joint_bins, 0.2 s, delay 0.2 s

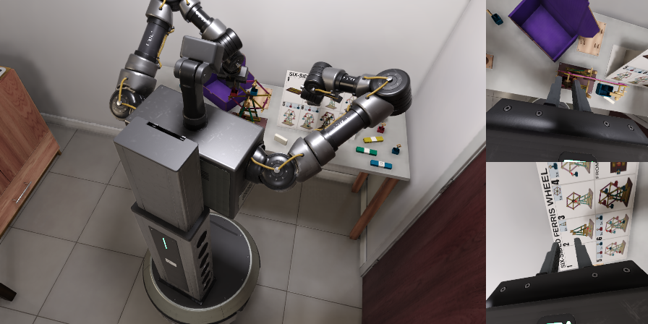R joints 122 34 -118 128 -60 -39 73, 594 -203 241, 80 10 -59, -56 -23 -80, 28. L joints 130 7 -111 125 -70 7 40, 463 98 222, 36 10 -93, 27 -96 0, 21. Torso joints 561. Base. Camera -501 -404 1174, 54 25 -80, 47 -88 5

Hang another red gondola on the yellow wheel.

123 125 116 110 114 132 160 66 127 129 127 130 128 126 129 43 127 128 128 128
